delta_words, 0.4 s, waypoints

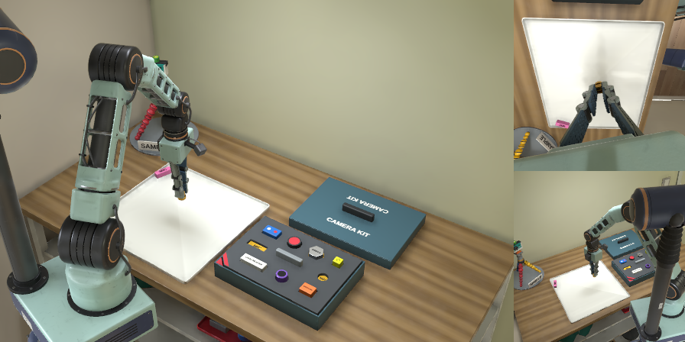R -221 1162 1488, 0 100 0, -33 0 -94, 13. Base. Camera 1307, 0 59 80, 100 1 0

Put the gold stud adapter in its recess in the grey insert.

R right 121 up 1 near 83 tipaway 0 close 6 B500500500
